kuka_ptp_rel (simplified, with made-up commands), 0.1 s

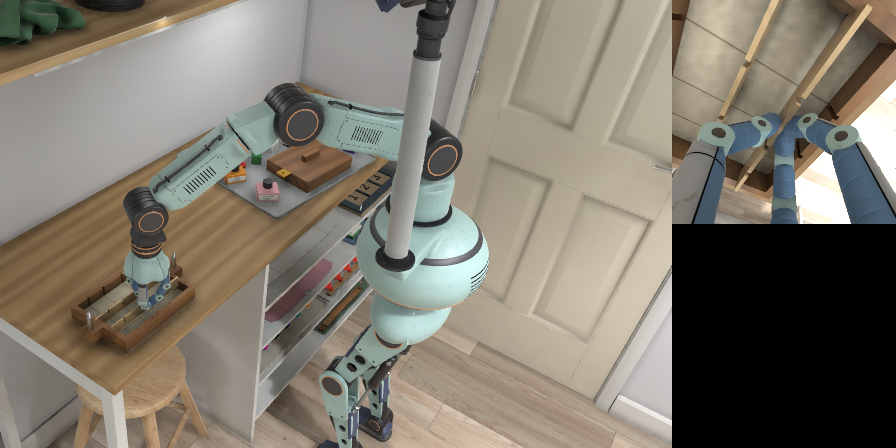R joints -59 62 62 -6 53 -120, 336 566 52, 3 1 -100, -100 -5 -3, 0, tips 0 -11 146, 5 4 145, -5 3 146. Torso joints 321. Base. Camera -471 1287 1115, 37 -71 -60, -83 -54 13

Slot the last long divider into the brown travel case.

PTP_REL {A1 -0.01, A2 0.17, A3 -0.07, A4 -0.01, A5 -0.09, A6 0.03}
GRIP(6.8)
